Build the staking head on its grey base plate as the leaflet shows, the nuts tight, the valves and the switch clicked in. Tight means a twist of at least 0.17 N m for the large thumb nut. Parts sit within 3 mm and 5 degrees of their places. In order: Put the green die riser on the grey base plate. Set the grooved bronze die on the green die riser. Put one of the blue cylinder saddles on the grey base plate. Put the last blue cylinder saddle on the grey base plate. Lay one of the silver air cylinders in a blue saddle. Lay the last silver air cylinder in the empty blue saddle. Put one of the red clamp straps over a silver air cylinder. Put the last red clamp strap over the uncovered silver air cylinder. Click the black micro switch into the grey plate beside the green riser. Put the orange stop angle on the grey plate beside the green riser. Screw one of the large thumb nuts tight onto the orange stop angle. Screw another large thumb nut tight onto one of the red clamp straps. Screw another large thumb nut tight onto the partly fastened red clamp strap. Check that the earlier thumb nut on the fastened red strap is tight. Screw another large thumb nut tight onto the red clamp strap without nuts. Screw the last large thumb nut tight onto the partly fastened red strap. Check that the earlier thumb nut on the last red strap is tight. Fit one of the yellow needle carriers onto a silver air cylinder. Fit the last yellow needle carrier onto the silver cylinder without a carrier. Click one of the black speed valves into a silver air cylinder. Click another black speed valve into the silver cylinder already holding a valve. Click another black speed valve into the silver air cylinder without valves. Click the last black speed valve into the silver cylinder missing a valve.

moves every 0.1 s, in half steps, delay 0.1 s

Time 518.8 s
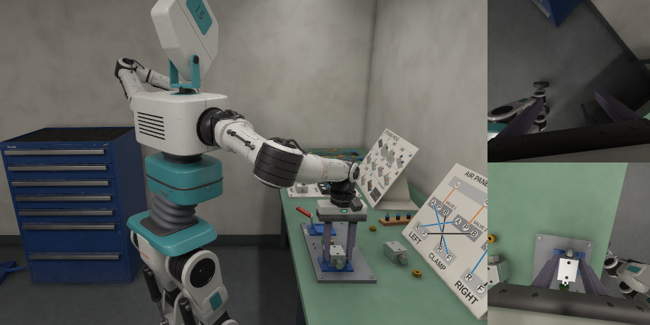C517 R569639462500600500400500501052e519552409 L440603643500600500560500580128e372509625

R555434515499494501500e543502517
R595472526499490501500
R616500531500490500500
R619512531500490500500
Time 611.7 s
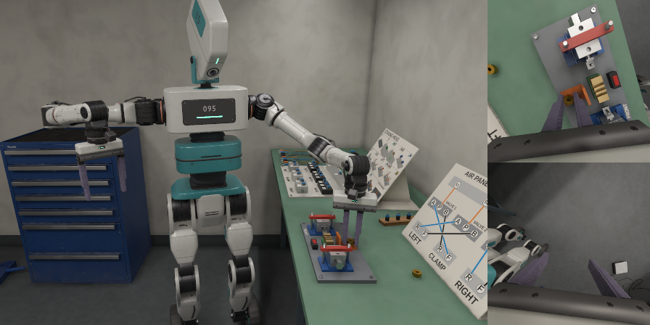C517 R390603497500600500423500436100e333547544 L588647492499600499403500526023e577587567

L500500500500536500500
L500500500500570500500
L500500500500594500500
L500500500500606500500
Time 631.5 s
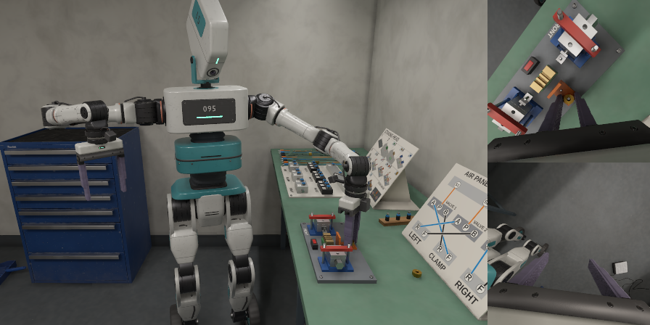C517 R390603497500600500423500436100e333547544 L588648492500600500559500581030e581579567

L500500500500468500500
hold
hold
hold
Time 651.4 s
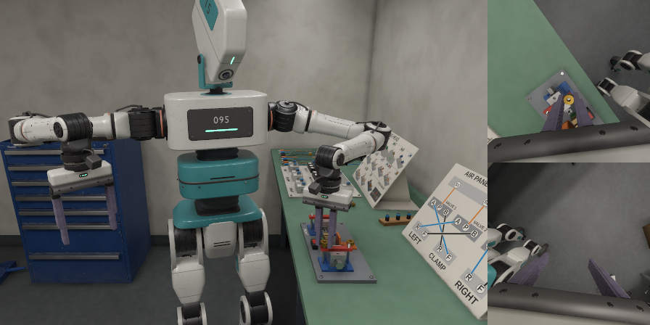C517 R407603432500600500423500436100e349547479 L560633466500600499413500549023e611564522

L499504499500502500510
L499504499500502500508
hold
hold
L500502500
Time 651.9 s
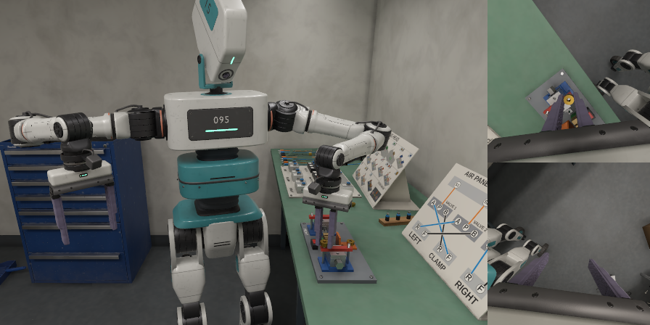C517 R407603432500600500423500436100e349547479 L560633466500600499413500550033e611564522

hold
L500500500500480500500
L500500500500446500500e500494497
L500500500500418500500
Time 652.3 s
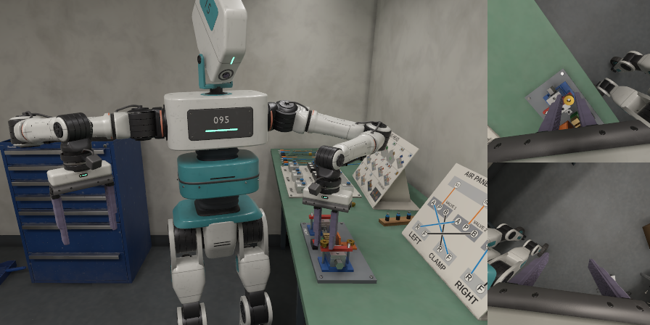C517 R407603432500600500423500436100e349547479 L560633466500600499411500545031e611564522

L500500500500400500500
L499500501500390500500
L500500500500388500500
L500500500501388501500
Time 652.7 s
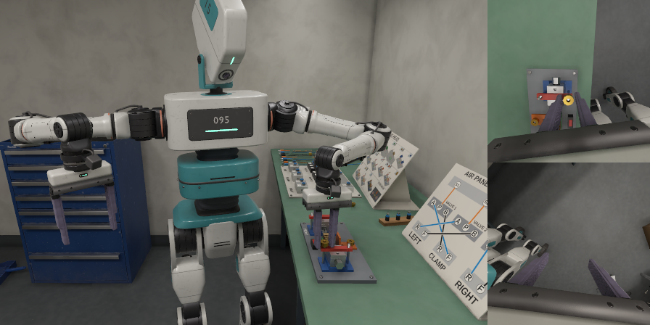C517 R407603432500600500423500436100e349547479 L560633466500600499403500474031e611564522

L500500500500388500500
L500500500500388500500
L500500500500388500500
L500500500500388500500
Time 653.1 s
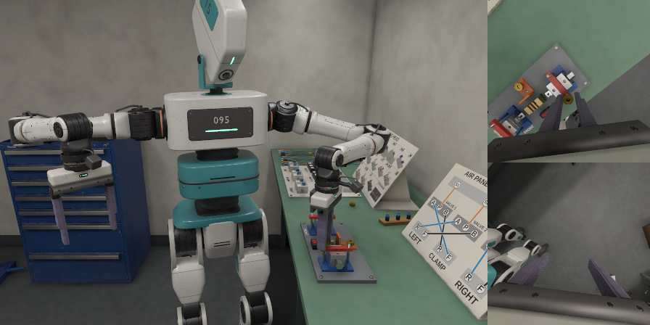C517 R407603432500600500423500436100e349547479 L560633466500600500455500410031e610566522

L500500500500388500500
L500500500500388500500e501498501
L500500500500390500500
L500500500500388500500
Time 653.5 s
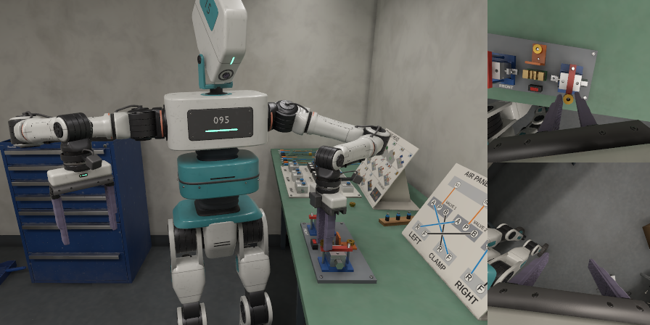C517 R407603432500600500423500436100e349547479 L560633466500600501538500408031e610567522

L500502500500388500500
L500500500500388500500
L500500500500388500500
L500500500499388499500
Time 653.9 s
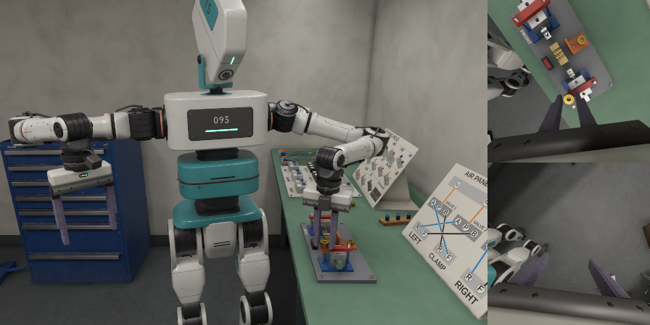C517 R407603432500600500423500436100e349547479 L560633466500600501595501468031e610568522

L500500500500388500500
L500500500500388500500
L500502500501390499500
L500500500500390500500
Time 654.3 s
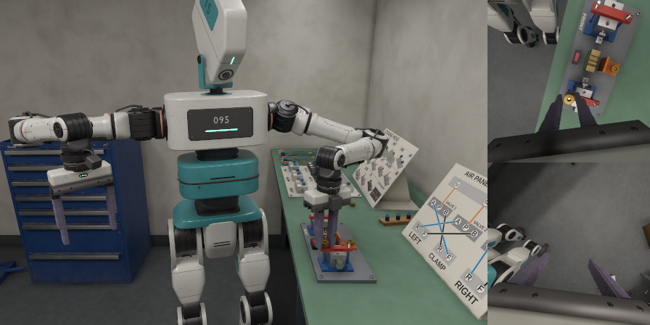C517 R407603432500600500423500436100e349547479 L560633466499600500587500550031e609570523

L500500500500388500500e500502503
L500500500500388500500
L500500500500388500500
L500500500500394500500
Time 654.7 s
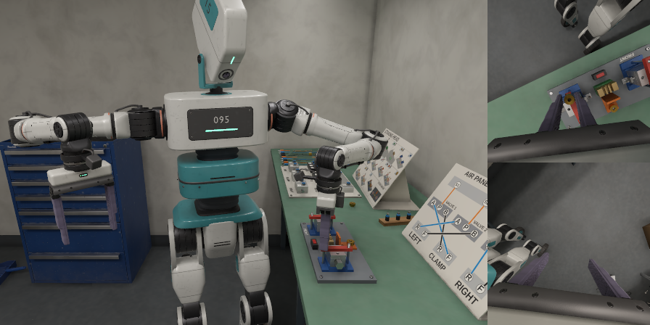C517 R407603432500600500423500436100e349547479 L560633466499600500520500598031e609572523

L500500500500406500500
L500500500501432499483
L500500500501468499500
hold
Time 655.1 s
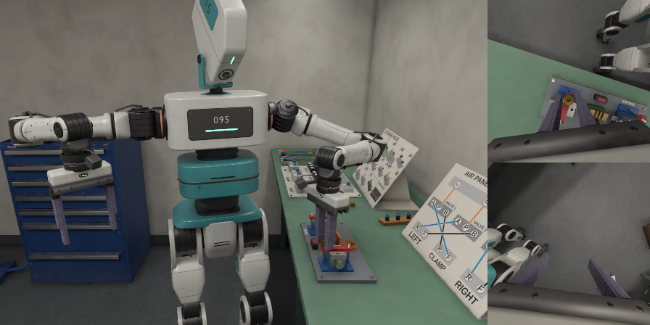C517 R407603432500600500423500436100e349547479 L560633466500600500453500588031e608574524

L500500500
hold
hold
L501500499499520501500
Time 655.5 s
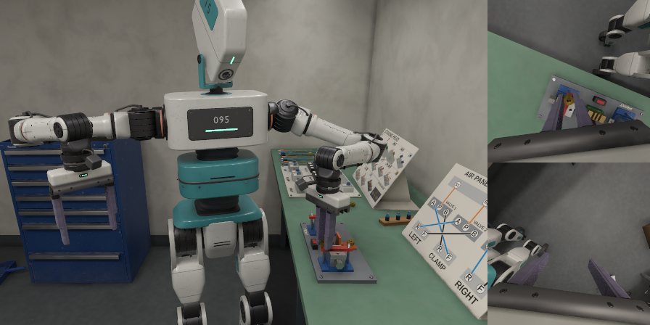C517 R407603432500600500423500436100e349547479 L560633466500600500450500587023e608574523

L501500499499554501500
L501500499500584500500
L501500499500602500500
L501500499500610500500
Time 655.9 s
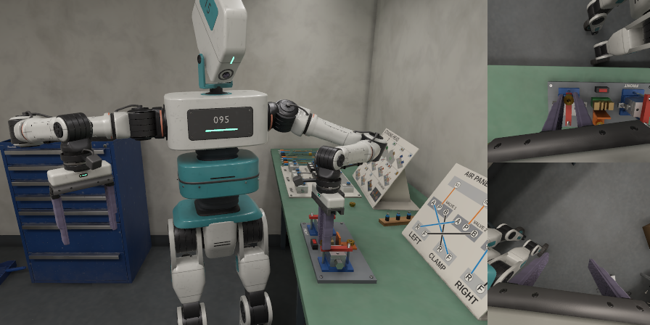C517 R407603432500600500423500436100e349547479 L560633467500600500495500600023e608573523

L501500499500612500500
L500500497500614500500e504486496
L500500497500614500500
L500500497500614500500
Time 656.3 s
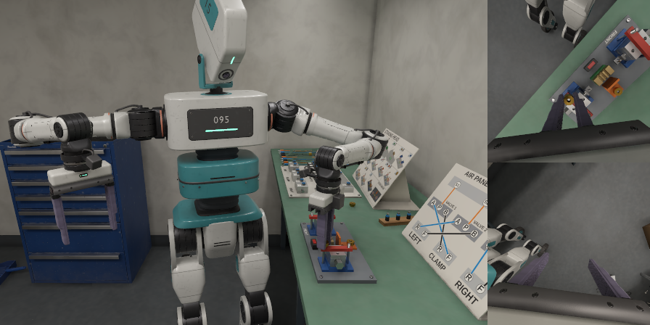C517 R407603432500600500423500436100e349547479 L560633467500600500572500570023e609571523

L500500497500614500500
L499500496500614500500
L499500496500612500500
L499500496499612501500
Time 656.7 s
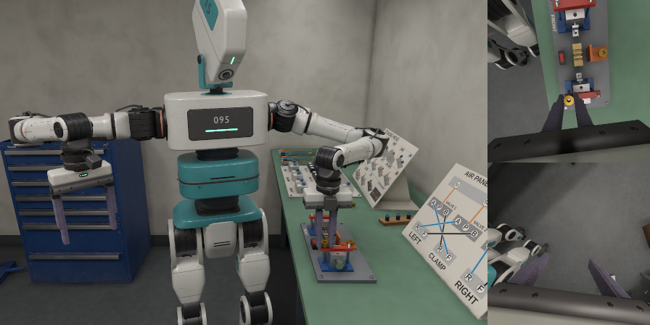C517 R407603432500600500423500436100e349547479 L560633467500600501600500491023e609569523

L499500496499614501500
L499500496499614501500
L497500497500614503500
L497500497501614501500e503490497
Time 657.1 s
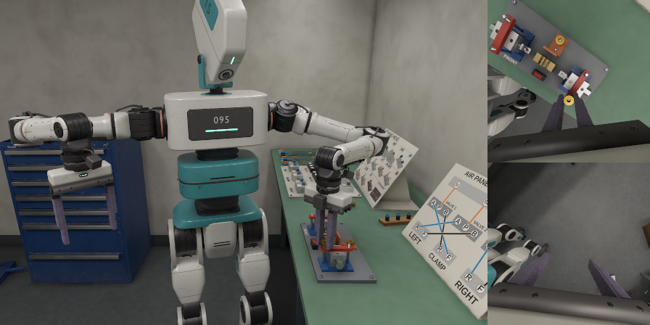C517 R407603432500600500423500436100e349547479 L560633467501600500559500419023e610568523

L497500497500614500500
L497500497501614501500
L496500498501614501500
L496500498500614500500
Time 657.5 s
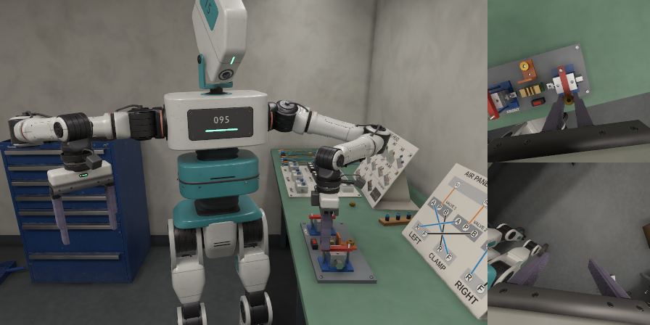C517 R407603432500600500423500436100e349547479 L560633466501600500477500403023e610566522

L496500498500614500500
L496500498501614501500
L497500500501614501500
L497500500500614500500e502486496
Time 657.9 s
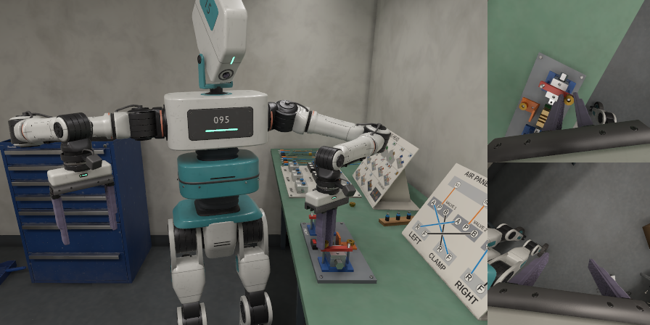C517 R407603432500600500423500436100e349547479 L560633466500600500411500454023e610565522

L497500500500614500500
L497500500500606500500
L497500500500594500500
L500500500500568500500
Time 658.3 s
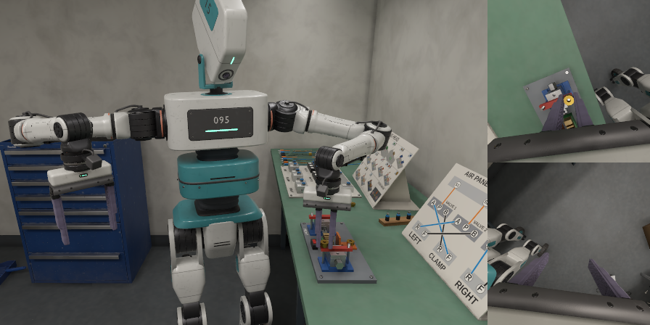C517 R407603432500600500423500436100e349547479 L560633466500600499406500534023e611563522

L500500500500532500500
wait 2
L500500500500500500510
L500500500500500500508
hold
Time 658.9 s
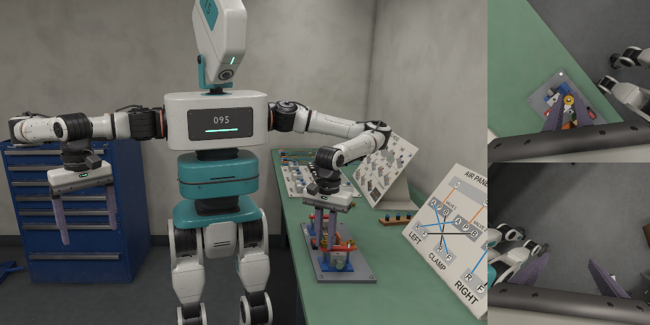C517 R407603432500600500423500436100e349547479 L560633466500600499416500554023e611563522

hold
hold
hold
L500500500500494500500
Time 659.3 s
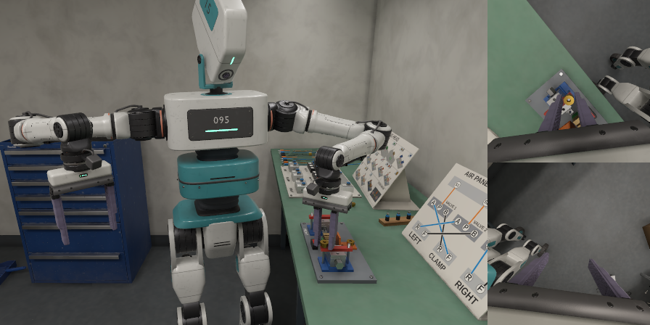C517 R407603432500600500423500436100e349547479 L560633466500600499416500554031e611563522

L500500500500464500500
L500500500500430500500
L500500500500406500500
L500500500500394500500
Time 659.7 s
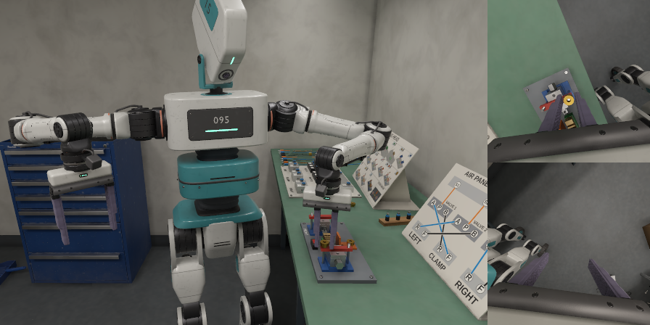C517 R407603432500600500423500436100e349547479 L560633466500600500402500520031e611563522

L500500500500390500500
L500500500500388500500
L500500500500386500500
L500500500500386500500e500500500
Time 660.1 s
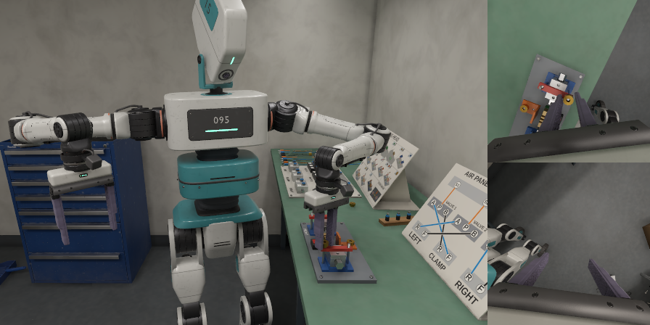C517 R407603432500600500423500436100e349547479 L560633466501600500420500440031e610565522

L500498500500388500500
L500498500500388500500
L500500500500386500500
L500500500500386500500
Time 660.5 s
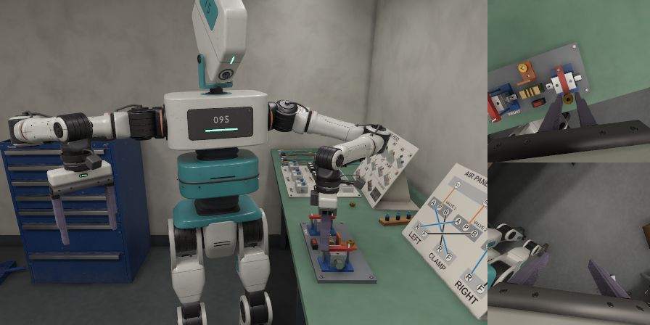C517 R407604432500600500423500436100e349547479 L560633466501600500493500400031e610566522

L500500500500388500500
L500500500500388500500
L500500500499388499500
L500500500499388499500e501500501
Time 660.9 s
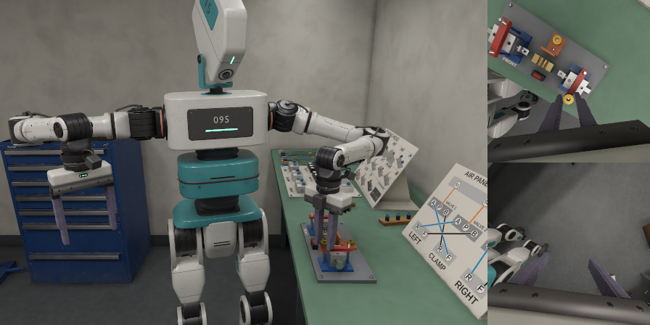C517 R407603432500600500423500436100e349547479 L560633466500600501571500430031e610568522

L500500500500388500500
L500498500500386500500
L500500500500386500500
L500500500500388500500
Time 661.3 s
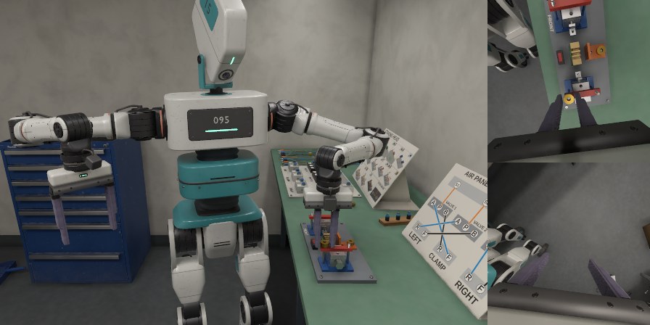C517 R407603432500600500423500436100e349547479 L560633466500600501600500508031e610569522

L500500500500388500500
L500500500500388500500
L499500499499388499500
L499500501500388500500
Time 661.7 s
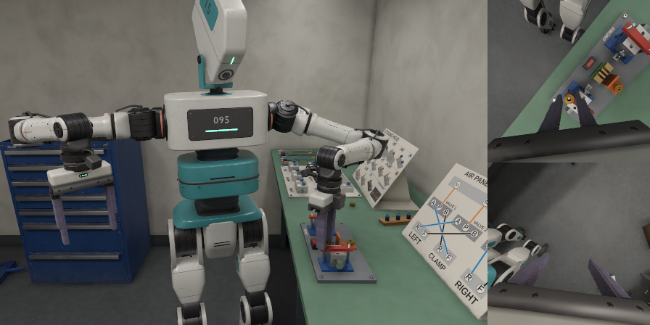C517 R407603432500600500423500436100e349547479 L560633466499600500559500580031e609571523

L500498500500386500500
L500500500501388499500e500500497
L500500500500400500500
L501500499500416500483
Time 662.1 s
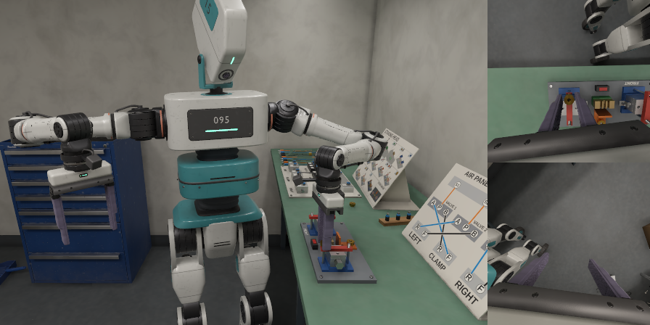C517 R407603432500600500423500436100e349547479 L560633466500600500480500598031e609572523

L500500500500450500500
hold
L500500500500498500500
hold
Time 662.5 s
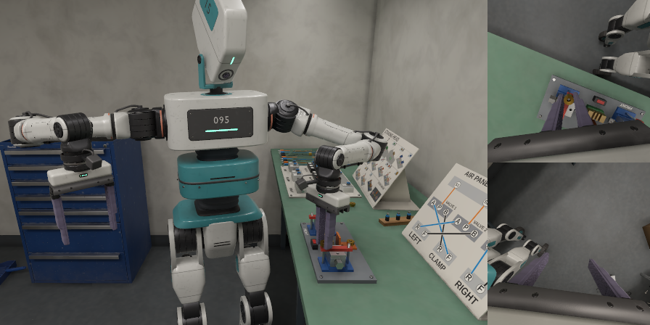C517 R407603432500600500423500436100e349547479 L560633466500600500451500587023e609573523

hold
L501500499500506500500
L501500499500536500500
L501500499500570500500
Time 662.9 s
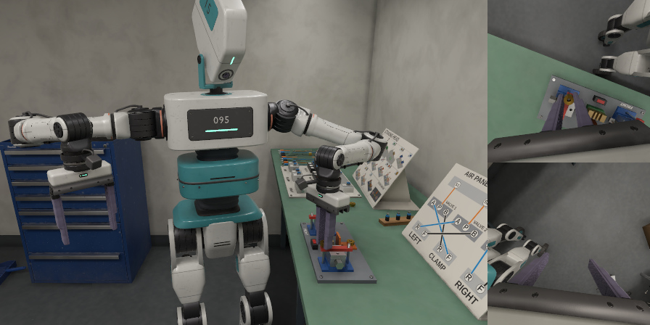C517 R407603432500600500423500436100e349547479 L560633466500600500455500589023e609573523

L501500499500594500500
L501500499500608500500
L501500499500612500500
L501500499500614500500
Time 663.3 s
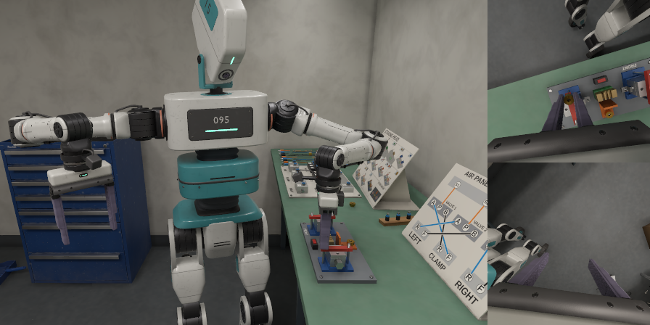C517 R407603432500600500423500436100e349547479 L560633467500600500526500597023e609572523

L502500496500614500500
L502500496500614500500
L502500496500614500500
L500500494500614500500
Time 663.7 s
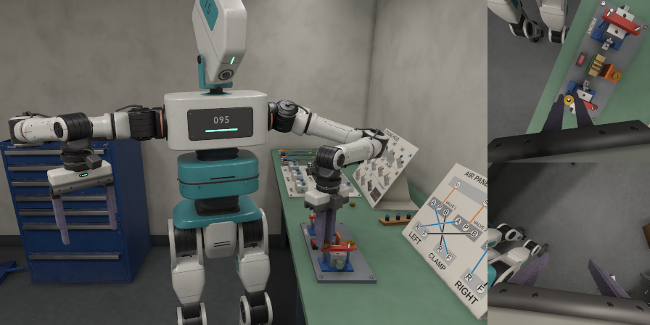C517 R407603432500600500423500436100e349547479 L560633467500600501590500544023e609570523

L500500494499614501500
L499500496499614501500
L499500496499614501500e503486497
L497500494499614501500
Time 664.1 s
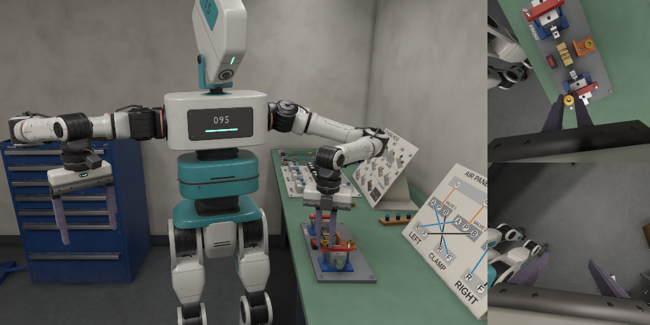C517 R407603432500600500423500436100e349547479 L560633467500600501592500461023e609569522

L497500494499616501500
L496500496499616501500
L496500496500614503500
L496500496500614503500
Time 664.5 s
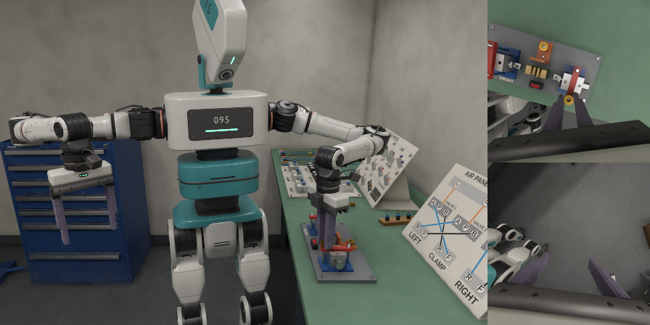C517 R407603432500600500423500436100e349547479 L560633467501600500530500405023e610567522

L496500498500614503500
L496500498500614503500
L496500498501614501500
L496500498500616500500
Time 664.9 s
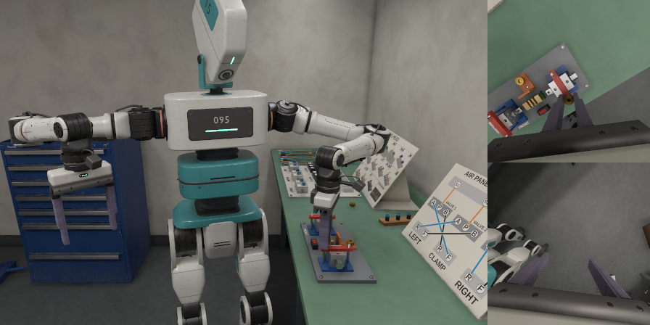C517 R407603432500600500423500436100e349547479 L560633466501600500448500415023e610566522

L496500498500616500500e503488497
L497500500501614501500
L497500500501614501500
L497500500500612500500
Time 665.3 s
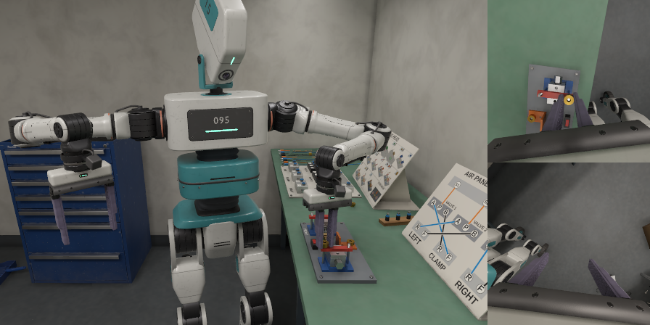C517 R407604432500600500423500436100e349547479 L560633466500600500401500485023e611564522

L499500501500600500500
L499500501500584500500
L500500500500550500500
hold
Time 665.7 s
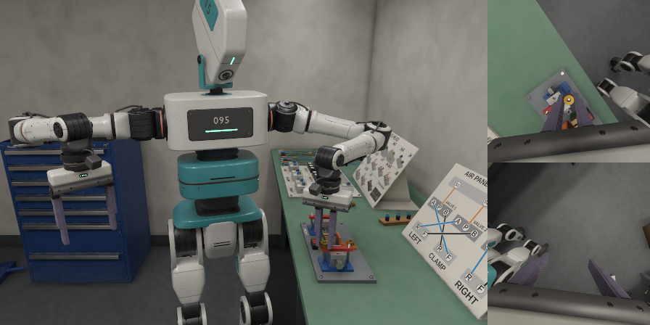C517 R407603432500600500423500436100e349547479 L560633466500600500414500551023e611563522

L500500500500502500500
hold
L500500500500500500510
L500500500500500500508
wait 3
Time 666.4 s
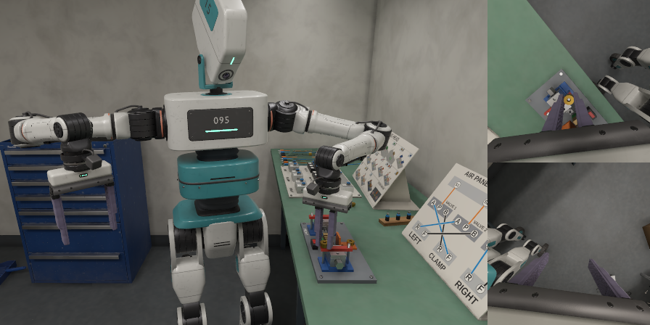C517 R407603432500600500423500436100e349547479 L560633466500600500416500554030e611563522

hold
L500500500500494500500
L500500500500464500500
L500500500500432500500
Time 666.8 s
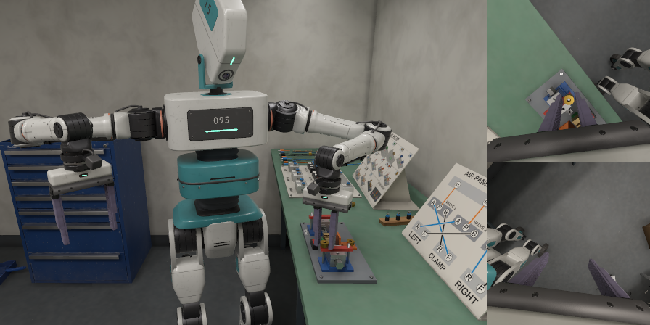C517 R407603432500600500423500436100e349547479 L560633466500600500413500549031e611563522

L500500500500408500500
L500500500500394500500
L500500500500388500500e500500500
L500500500500386500500
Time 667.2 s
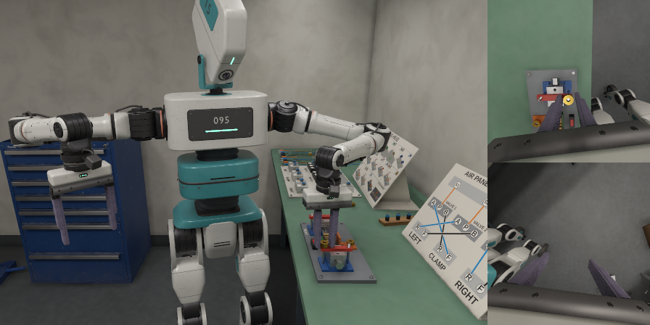C517 R407603432500600500423500436100e349547479 L560633466500600500402500479031e611565522

L500500500500386500500
L500500500500388500500
L500500500500388500500
L500500500500386500500
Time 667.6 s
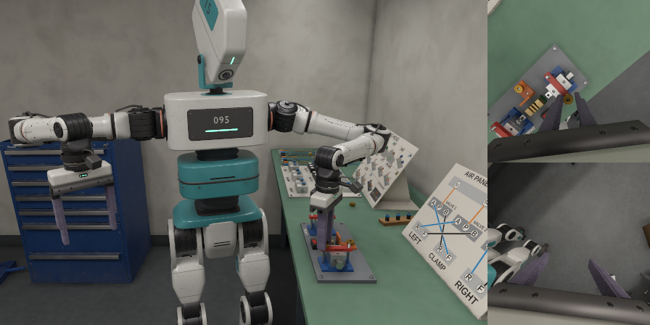C517 R407603432500600500423500436100e349547479 L560633466501600500452500412031e610565522

L500500500500386500500
L501500501500388500500
L500500500500388500500e501498501
L500500500500388500500
